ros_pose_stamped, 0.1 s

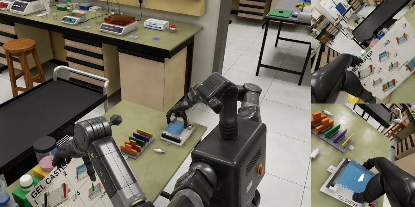R 423 -253 64, -12 7 -99, 99 11 -12, 73, tips 15 3 125, 24 91 125, 7 91 125, -10 42 56, -22 41 51. L 339 437 334, 0 0 -100, -100 0 0, 96, tips 15 12 123, 21 -106 124, 4 -106 125, -13 -107 122, -28 -104 102. Base. Camera -233 829 975, 50 -68 -53, -80 -60 1
right_pose: {position: {x: 0.4229, y: -0.2534, z: 0.0638}, orientation: {x: -0.666, y: -0.743, z: 0.017, w: 0.069}}
right_gripper: {position: 0.0729}
right_thumb: {thumb_x: 0.0153, thumb_y: 0.0030, thumb_z: 0.1245}
right_index: {index_x: 0.0240, index_y: 0.0908, index_z: 0.1253}
right_middle: {middle_x: 0.0066, middle_y: 0.0909, middle_z: 0.1250}
right_ring: {ring_x: -0.0096, ring_y: 0.0415, ring_z: 0.0563}
right_little: {little_x: -0.0217, little_y: 0.0414, little_z: 0.0512}
left_pose: {position: {x: 0.3389, y: 0.4368, z: 0.3344}, orientation: {x: 0.708, y: -0.706, z: 0.001, w: 0.000}}
left_gripper: {position: 0.0960}
left_thumb: {thumb_x: 0.0150, thumb_y: 0.0120, thumb_z: 0.1231}
left_index: {index_x: 0.0211, index_y: -0.1056, index_z: 0.1242}
left_middle: {middle_x: 0.0040, middle_y: -0.1062, middle_z: 0.1253}
left_ring: {ring_x: -0.0126, ring_y: -0.1069, ring_z: 0.1215}
left_little: {little_x: -0.0281, little_y: -0.1044, little_z: 0.1022}
base: {forward: 0.0000, left: 0.0000, turn_left: 0.000}

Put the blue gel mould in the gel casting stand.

right_pose: {position: {x: 0.4226, y: -0.2532, z: 0.0631}, orientation: {x: -0.666, y: -0.743, z: 0.019, w: 0.068}}
right_gripper: {position: 0.0584}
right_thumb: {thumb_x: 0.0162, thumb_y: 0.0221, thumb_z: 0.1244}
right_index: {index_x: 0.0232, index_y: 0.0829, index_z: 0.1256}
right_middle: {middle_x: 0.0063, middle_y: 0.0807, middle_z: 0.1240}
right_ring: {ring_x: -0.0102, ring_y: 0.0421, ring_z: 0.0559}
right_little: {little_x: -0.0214, little_y: 0.0414, little_z: 0.0511}
left_pose: {position: {x: 0.3390, y: 0.4369, z: 0.3344}, orientation: {x: 0.708, y: -0.706, z: 0.001, w: 0.000}}
base: {forward: 0.0000, left: -0.0001, turn_left: 0.000}
